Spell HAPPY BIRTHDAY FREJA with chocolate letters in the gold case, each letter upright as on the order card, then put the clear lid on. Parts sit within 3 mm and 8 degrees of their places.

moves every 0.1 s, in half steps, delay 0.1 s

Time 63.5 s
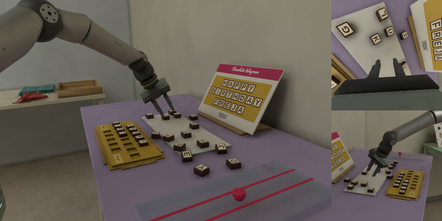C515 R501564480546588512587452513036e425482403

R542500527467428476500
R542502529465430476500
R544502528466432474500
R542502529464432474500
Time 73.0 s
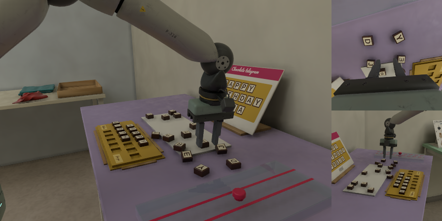C515 R530566400496599510404499473036e455472371

R557516465485502493500
R529510483492502497500
hold
R500502500
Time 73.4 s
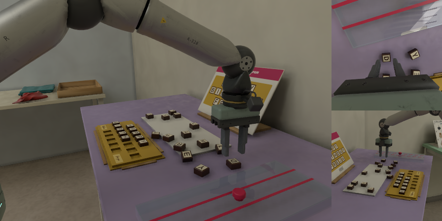C515 R540569393499600500403499475036e459477372

hold
R500502500
R498516500
R498532498
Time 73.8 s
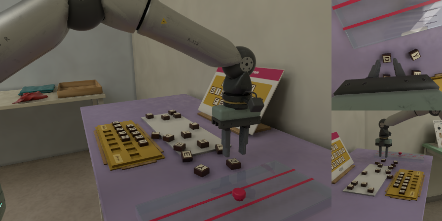C515 R540569393500600500403500475036e459478372

R498534498
R500524500
R500512500
hold
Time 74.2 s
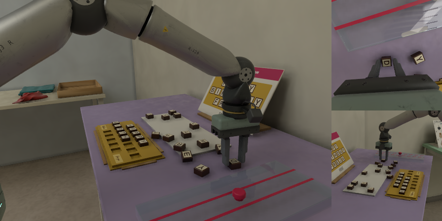C515 R540576393499600500403500475036e460480373

hold
R500500500
R500500500500500498488
hold
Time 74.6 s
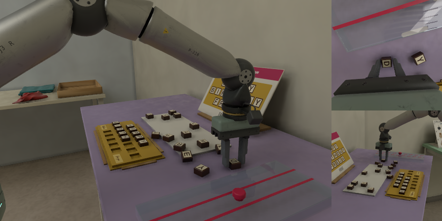C515 R540576393500600500403500475027e460480373

hold
hold
R500496500500500500496
R500470500
R498446502500498500500
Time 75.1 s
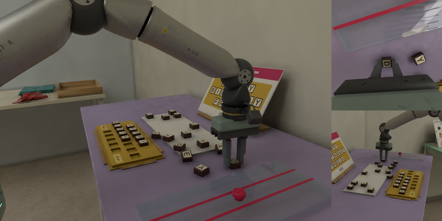C515 R540575393500600500403500475027e459478372

R485452508500482500500
R471474515500462502500
R453486525498440502500
R438490530500424500500
